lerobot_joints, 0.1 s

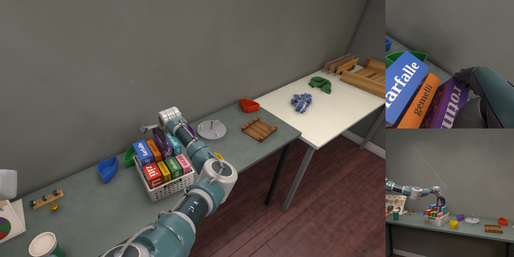R joints 64 46 -61 67 68 -54 2, 702 -298 196, 0 -1 -100, 97 23 0, 96, tips 14 -15 122, 21 107 123, 4 106 126, -13 106 122, -28 101 104. Torso joints 783. Base. Camera -78 -241 921, 74 -20 -65, -26 -96 -1
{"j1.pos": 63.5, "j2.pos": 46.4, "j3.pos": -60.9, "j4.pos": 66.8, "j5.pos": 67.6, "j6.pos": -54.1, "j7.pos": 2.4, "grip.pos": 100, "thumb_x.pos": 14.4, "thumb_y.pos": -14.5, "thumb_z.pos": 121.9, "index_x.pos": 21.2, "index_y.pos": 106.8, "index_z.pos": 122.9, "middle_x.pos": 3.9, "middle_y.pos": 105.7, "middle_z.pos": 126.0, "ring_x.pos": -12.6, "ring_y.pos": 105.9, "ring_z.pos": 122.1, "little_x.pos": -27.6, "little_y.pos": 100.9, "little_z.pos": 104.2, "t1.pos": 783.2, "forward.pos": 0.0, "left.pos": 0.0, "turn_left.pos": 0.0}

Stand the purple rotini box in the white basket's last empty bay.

{"j1.pos": 62.1, "j2.pos": 45.9, "j3.pos": -60.9, "j4.pos": 66.0, "j5.pos": 67.1, "j6.pos": -52.4, "j7.pos": 2.1, "grip.pos": 95, "thumb_x.pos": 12.7, "thumb_y.pos": 6.7, "thumb_z.pos": 126.1, "index_x.pos": 21.0, "index_y.pos": 95.3, "index_z.pos": 126.0, "middle_x.pos": 4.0, "middle_y.pos": 95.0, "middle_z.pos": 127.3, "ring_x.pos": -12.2, "ring_y.pos": 100.1, "ring_z.pos": 123.6, "little_x.pos": -27.8, "little_y.pos": 102.1, "little_z.pos": 103.5, "t1.pos": 783.3, "forward.pos": 0.0, "left.pos": 0.0, "turn_left.pos": 0.0}
